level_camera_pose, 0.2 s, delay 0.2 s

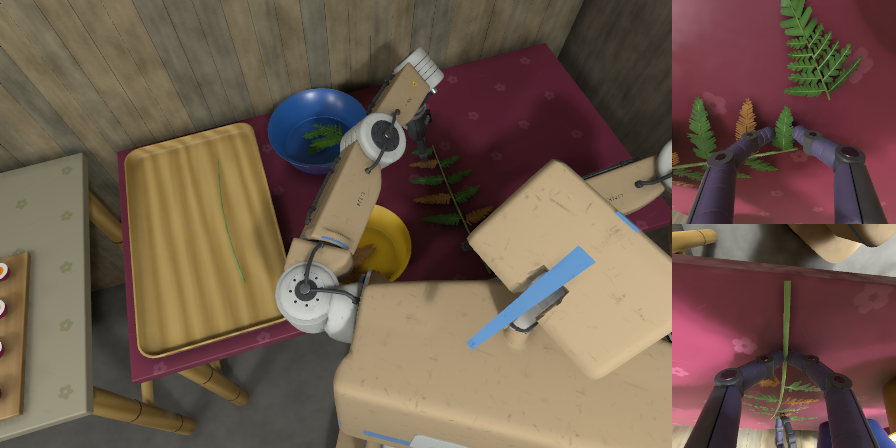R 259 932 457, -14 91 39, -95 0 -33, 0, tips 0 -7 146, 0 9 146. L 167 932 717, 26 96 -1, -4 2 100, 17, tips 0 17 146, 0 -17 146. Base. Camera 949, -5 88 48, 100 6 0
R565733364486591539405500467000t500500500i500500500 L542733429526596499496502600017t500500500i500500500 B500500500

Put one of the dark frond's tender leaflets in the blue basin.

Rt500506497i500491496 L542733430526596499496502600002t500494498i500508498
